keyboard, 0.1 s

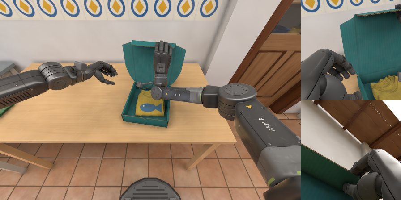R 41 243 559, 6 -34 94, -2 -94 -34, 0, tips 15 38 125, 21 52 126, 4 52 125, -13 53 122, -28 56 109. L -177 351 450, 58 79 21, -8 31 -95, 35, tips 15 -22 124, 21 -72 125, 4 -72 125, -13 -73 122, -27 -75 109. Base. Head 0 46. Camera 573, 0 75 66, 100 0 0

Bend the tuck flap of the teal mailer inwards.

R> s1 thumb -1 -3 1 index 0 2 1 ring -1 1 0 little 0 1 0 L> x1
